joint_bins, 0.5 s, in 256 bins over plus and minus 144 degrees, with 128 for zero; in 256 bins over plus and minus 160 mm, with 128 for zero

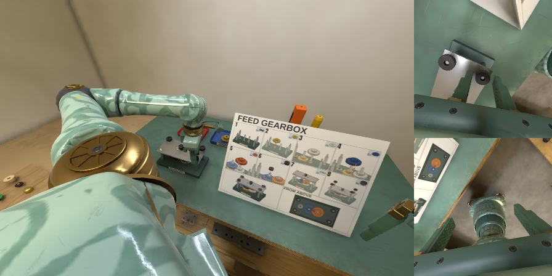R joints 123 18 -96 107 -101 103 -126, 411 -26 249, 0 0 -100, 0 -100 0, 110. L joints 101 108 -101 132 114 -101 -162, 283 458 103, 0 1 -100, -60 -80 0, 38. Torso joints 277. Base. Head 62 39. Camera 131 76 524, 37 69 -63, 88 -47 0

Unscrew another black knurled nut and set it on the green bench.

128 128 128 128 128 128 128 255 128 128 127 128 127 129 127 0 128 128 128 128 128 128
